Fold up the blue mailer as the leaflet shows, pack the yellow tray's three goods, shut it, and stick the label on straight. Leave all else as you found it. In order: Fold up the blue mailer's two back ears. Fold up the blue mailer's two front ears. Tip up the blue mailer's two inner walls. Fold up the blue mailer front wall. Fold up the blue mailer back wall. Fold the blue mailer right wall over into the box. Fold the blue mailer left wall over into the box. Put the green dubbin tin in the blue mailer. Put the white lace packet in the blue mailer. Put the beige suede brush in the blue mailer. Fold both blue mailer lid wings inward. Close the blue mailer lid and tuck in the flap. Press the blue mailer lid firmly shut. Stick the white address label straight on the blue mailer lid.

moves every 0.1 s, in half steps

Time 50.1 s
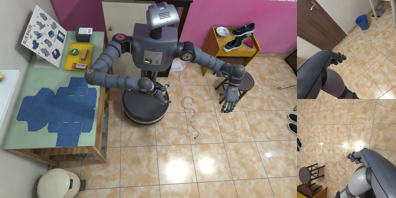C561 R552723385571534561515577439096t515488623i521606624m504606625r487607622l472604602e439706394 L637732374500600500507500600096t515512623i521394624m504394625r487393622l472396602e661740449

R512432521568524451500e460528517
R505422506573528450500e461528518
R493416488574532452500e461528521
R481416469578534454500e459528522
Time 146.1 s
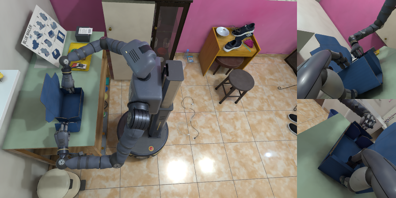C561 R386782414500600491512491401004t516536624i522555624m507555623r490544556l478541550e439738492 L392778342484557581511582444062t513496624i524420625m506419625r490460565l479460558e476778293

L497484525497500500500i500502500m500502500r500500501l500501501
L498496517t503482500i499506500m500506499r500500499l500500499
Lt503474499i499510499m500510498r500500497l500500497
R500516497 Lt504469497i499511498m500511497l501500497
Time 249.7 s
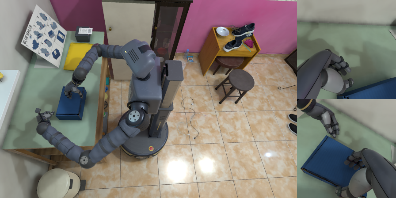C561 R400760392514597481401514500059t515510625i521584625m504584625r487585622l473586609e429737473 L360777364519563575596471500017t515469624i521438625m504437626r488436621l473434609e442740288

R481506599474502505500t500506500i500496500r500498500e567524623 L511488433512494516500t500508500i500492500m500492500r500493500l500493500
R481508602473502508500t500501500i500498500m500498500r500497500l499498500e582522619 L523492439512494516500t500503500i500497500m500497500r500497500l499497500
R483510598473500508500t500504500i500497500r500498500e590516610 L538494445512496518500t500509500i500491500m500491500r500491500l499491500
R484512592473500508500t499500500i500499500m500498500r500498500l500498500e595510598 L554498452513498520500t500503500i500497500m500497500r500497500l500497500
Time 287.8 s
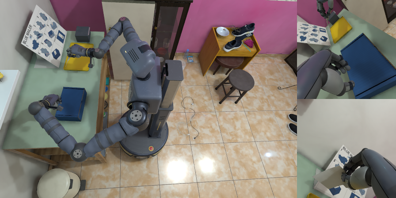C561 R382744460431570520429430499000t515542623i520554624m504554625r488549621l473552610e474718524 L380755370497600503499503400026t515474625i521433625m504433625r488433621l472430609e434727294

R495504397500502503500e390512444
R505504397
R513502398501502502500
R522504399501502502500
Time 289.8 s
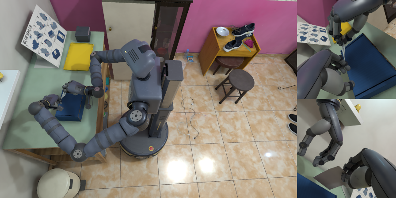C561 R389748392428566521432426501000t515542624i521554625m504554625r488549621l473551610e428743461 L380755370497600503499503400026t515474625i521433625m504433625r488433621l472430609e434727294

Rt500506498i500495499m501497499
hold
hold
R503504498504498502500
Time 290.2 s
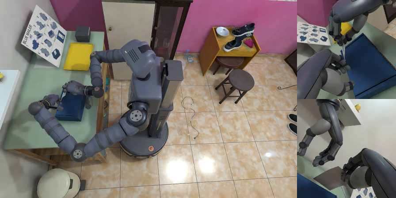C561 R389748392428566522433426501000t515542624i521554625m504553625r488549621l473551610e428743461 L380755370497600503499503400026t515474625i521433625m504433625r488433621l472430609e434727294

R505508496508496501500
R505510496508496501500
R506508498508496501500
R504506499
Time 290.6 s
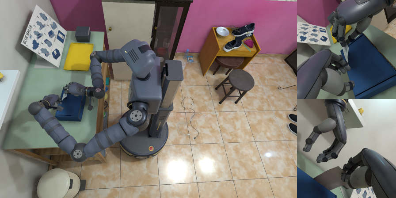C561 R390750392427564523433426494000t515542624i521553625m504553625r488549621l473551610e428743461 L380755370497600503499503400026t515474625i521433625m504433625r488433621l472430609e434727294

hold
hold
hold
R497502500497500500500
R496504498496498501500
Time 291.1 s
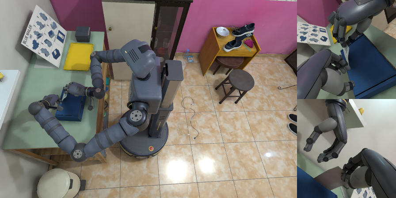C561 R390750391427564523433426495000t515542624i521553625m504553625r488549621l473551610e428743461 L380755370497600503499503400026t515474625i521433625m504433625r488433621l472430609e434727294

R497508500
R500510500
R503512500
R504514499
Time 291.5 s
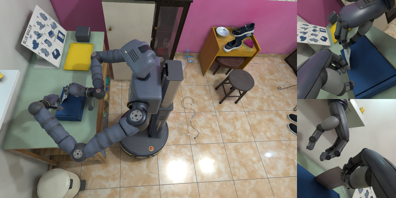C561 R390753391426564522434425495000t515542624i521553625m504553625r488549621l473551610e429745462 L380755370497600503499503400026t515474625i521433625m504433625r488433621l472430609e434727294

R513522500e510524500
R523530500e519542498
R528532500e526550497
R526532500e529550498
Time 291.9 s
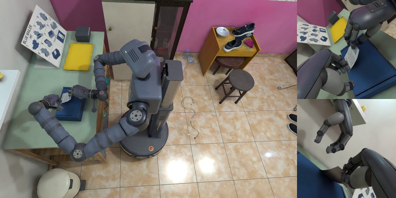C561 R395759391426564522434425495000t515542624i521553625m504553625r488549621l473551610e433752462 L380755370497600503499503400026t515474625i521433625m504433625r488433621l472430609e434727294

R522534498e530550499
R517534499e531548501
R514532502e532544502
R511526501e530540502
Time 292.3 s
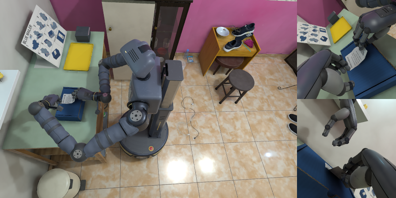C561 R398766391426564522434425495000t515542624i521554625m504553625r488549621l473551610e439763462 L380755370497600503499503400026t515474625i521433625m504433625r488433621l472430609e434727294

R507514499e518524501
R503504500
R500500500
hold
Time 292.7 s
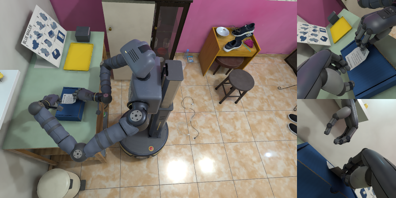C561 R399767391426564522434425495000t515542624i521554625m504553625r488549621l473551610e442766462 L380755370497600503499503400026t515474625i521433625m504433625r488433621l472430609e434727294

R500500500 L501504507
L501524537
L505548570e485514535
Rt501507498i500494498m500496499l500499500 L506558585
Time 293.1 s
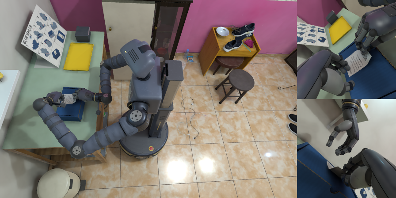C561 R399767391426564522434425495000t515542624i521553625m504553625r488549621l473551610e442766462 L380762380497600503499503400026t515474625i521433625m504433625r488433621l472430609e433729298

L505556580
L503546552
L502532522
L501524504
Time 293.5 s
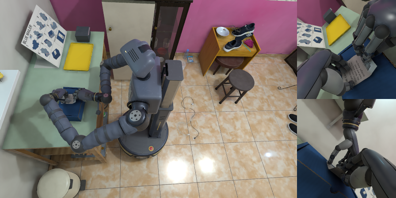C561 R399767391426564522434425495000t515541624i522553625m504553626r488549621l473550610e442766462 L381770390497600503499503400027t515474625i521433625m504433625r488433621l472430609e430733305

L501516502
L500516500
hold
Lt501499499
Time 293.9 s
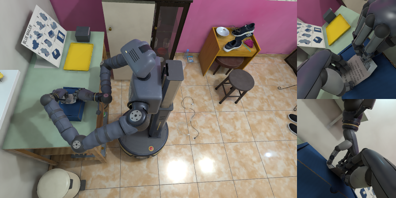C561 R399767391426564522434425495000t515541624i522553625m504552626r488549621l473550610e442766462 L381771390497600503499503400027t515475624i521433625m504433625r488433621l472430609e430734306

hold
Rt500506498i499496499m500498499 L500514500t501498500
Rt500502499i500499499m500499499
Rt500499500i500501500m500501500r500501500l500501500
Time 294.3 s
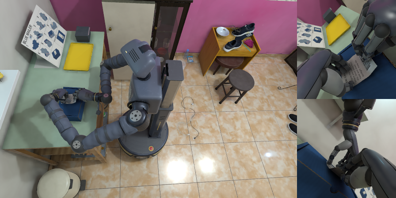C561 R399767391426564522434425495000t515541624i522553625m504553626r488549621l473550610e442766462 L381771390497600503499503400027t515474624i521433625m504433625r488433621l472430609e430734306

Rt500498500i500502500m500502500r500503500l500503500
Rt500496500i500503500m500504500r500504500l500504500
Rt500495500i500505500m500505500r500505500l500505500
Rt500494500i500505500m500506500r500508500l500511500
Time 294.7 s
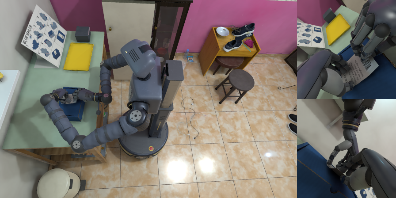C561 R399767391426564522434425495006t515536624i522557625m504557626r488554621l473555609e442766462 L381771390497600503499503400027t515474624i521433625m504433625r488433621l472430609e430734306

Rt500494500l499508500 Lt501497500
Rt500495500l500506500
Rr499502501
R501500502
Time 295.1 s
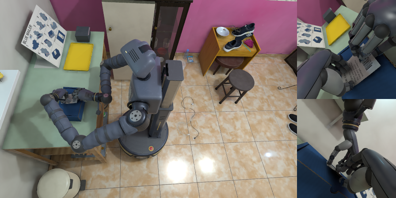C561 R399767391426564522434425495014t516531624i521560625m504561626r488560622l473563609e442766462 L381771390497600503499503400027t515474624i521433625m504433625r488433621l472430609e430734306

R510502500499500496500t499499500
R520504499500500490500t499500500e515520493
R527500499500500487500e524530489
R528498500500500487500i500502500m500502499r500502500l499502500e528534488
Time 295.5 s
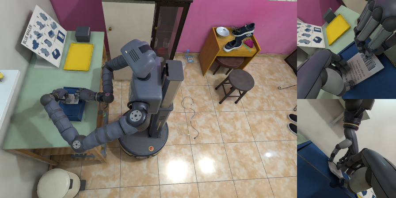C561 R404767391431569522429430495014t515531624i521560625m504561626r487560622l473563609e445769461 L381771390497600503499503400026t515473624i521433625m504433625r488433621l472430609e430734306

R529494505501500482500e530534486
R530488515500500474500t500497500i500505500m500505500r500505500l500505500e530532484 Lt500498501
R526472536500500467500t500494500i500507500m500506500r500507500l500506500e534532485
R522456557499500463500t500496500i500504500m500504500r500504500l500504500e552546472
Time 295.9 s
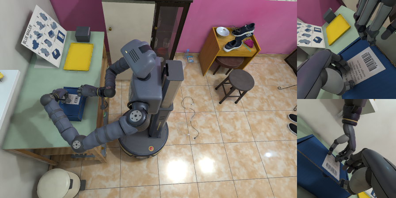C561 R411763397447582521416446495024t515528624i522566625m504566625r487567622l473569610e452776458 L381771390497600503499503400025t516473625i521433625m504433625r488433621l472430609e430734306

R518448568499500463500t500490500i500510500m500510500r500510500l500510500e584566426
R516452572500502464500e600564372
R508472549501502476500e569534394 Lt499498499
R501492520e526508456
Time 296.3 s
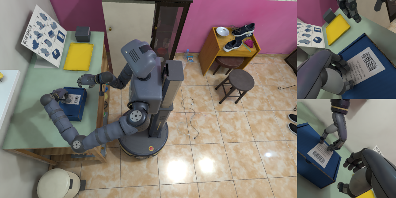C561 R415755408466592520406466495040t515519624i522574625m504575625r487575622l473577610e469788438 L381771390497600503499503400025t515473625i521433625m504433625r488433621l472430609e430734306

Lt500499499
hold
Lt499499500
Lt499499500
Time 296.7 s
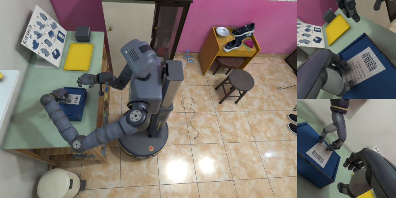C561 R415755409465591521406465495041t515519624i522575625m504575625r487575622l473578610e469788437 L381771390497600503499503400026t515473624i521433625m504433625r488433621l472430609e430734306

hold
R496502501
hold
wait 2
Rt500497500i499503500m500503500r500503500l500503500 L499496498
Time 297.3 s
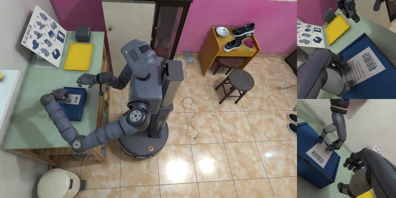C561 R414755408465591521406465495041t515519624i522575625m504575625r487575622l473578610e469788437 L381771390497600503499503400026t515474624i521433625m504433625r488433621l472430609e430734306

Rt500496500i499504500m500504500r500504500l500504500 L501482502
Rt500495500i500505500m500504500r500505500l500505500 L517480512
Rm500503500 L535494521t500501500
Rt500495500i500504500m500504500r500504500l500504500 L526516517
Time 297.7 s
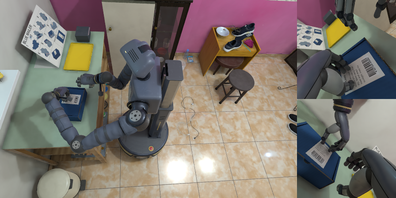C561 R414755409465591521406465495050t515514624i521580625m504580625r487580622l473583610e469788437 L385768392497600503499503400025t515473624i521433625m504433625r488433621l472430609e430733305

Ri500503500 L509528508
Rt500495500i500505500m500505500r500505500l500503500 L500524500
Rm500503500l500502500 L499512498
Rt500495500i500505500m500505500r500505499l501501500 L500496500
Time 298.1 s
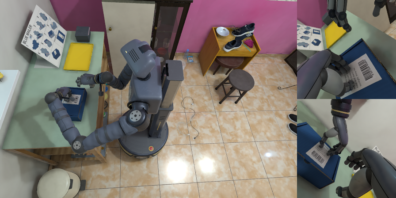C561 R414755408465591521406465495060t515509624i521585625m504585625r487585622l473587610e469788437 L386771393497600503499503400025t515473624i521433625m504433625r488433621l472430609e431735305

Ri500503500m500503500l500503499 L504480499e498484494
Rt500495500i500505500m500505500r500505500l500504499 L532478485
Ri500503500l499505499 L557492472
Rt500495500i500505500m500505500r500505500l500505498 L545516480
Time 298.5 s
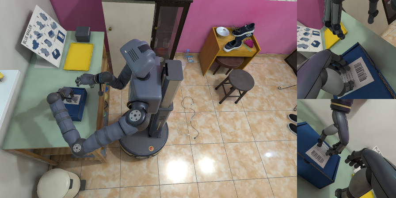C561 R414755409465591521406465495071t514504624i521590625m504590625r487591622l472592608e469788437 L392768390497600503499503400026t514474624i521433625m504433625r488433621l472430609e433733299

Rl500503499 L515530493
Rt501495500i500505500m500505500r500505500l500505498 L500526503
L498510501
Rt500495500i500505500m500505500r500505500l499505498 L500494500
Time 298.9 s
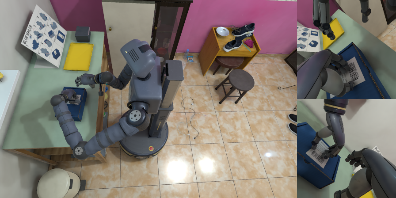C561 R414755409465591521406465495081t515499624i521595625m504595625r487596622l473596607e469788437 L394771389497600503499503400027t515475624i521433625m504433625r488433621l472430609e434735298

L501478502
Rt500495500i500505500m500505500r501505500l500504498 L516478513
L533494525
Rt500495499i500504499m500505500r500505500l500504498 L526516520
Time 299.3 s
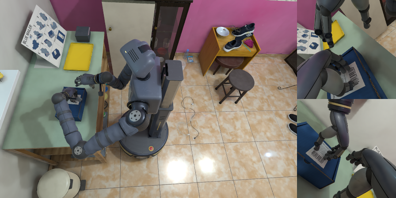C561 R414755409465591521406465495093t515493624i521601625m504600625r488601622l472600604e469788437 L398768392497600503499503400026t515474624i521433625m504433625r488433621l472430609e434734298

Rm500504500 L508528507
Rt500496499i500504499m500505500r500504500l500503498 L500524500
Rr500503500l500502499 L499512498
hold
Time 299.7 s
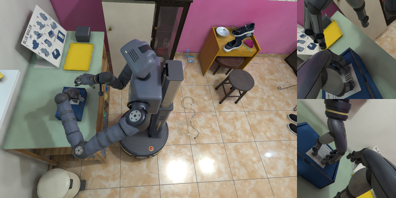C561 R414755408465591521406465495096t515488623i521606624m504606625r487606622l473602603e469788437 L399771393497600503499503400026t515473624i521433625m504433625r488433621l472430609e434736299

hold
hold
L498476494t501502501i500499500m500499500r500498500l500499500e498484494
L497440487t501507501i500495500m500495500r500494500l500495500e494462489
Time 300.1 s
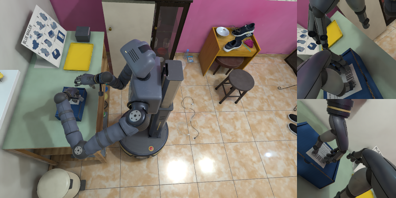C561 R414756409465591521406466495096t515488623i521606624m504606625r487607622l472604602e469788437 L399768392497600503499503400028t515475624i521432625m504432625r488431621l472429609e434735298

L495424471t500509500i500492500m500492500r500491500l500492500e501462479
L497434451t500503500i500497500m500496500r500497500l500497500e509468470
L493444434t500508499i500491500m500491500r500492500l501493500
L492450425t500503500i500497500m500496500r500497500l500497500
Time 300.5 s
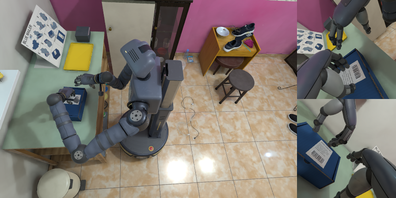C561 R414755409465591521406465495096t515488623i521606624m504606625r487607622l472604602e469788437 L398754381497600503499503400045t515483624i521423625m504423625r488423621l473421609e436727292

L492452422t500511500i500489500m500489500r500489500l500489500
L493452424t500503500i500497500m500497500r500497500l500495500
L494452425t500510500i500490500m500491500r500490500l500493500
L493456429t500515500i500485500m500485500r500486500l500490497
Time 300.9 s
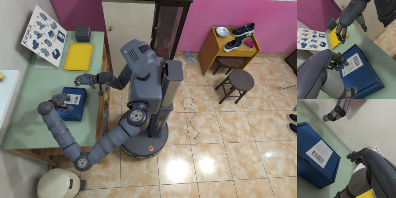C561 R414755409465591521406465495096t515488623i521606624m504606625r487607622l472604602e469788437 L396743364497600504499504400062t515492625i521414625m504414625r488414622l472412609e441723283

L494472457t500522499i500481500m500478500r500477500l500486495
Lt500517498i500486499m500483500r500483500l500489495
Li500493499
Li500496499m500497500l499494497
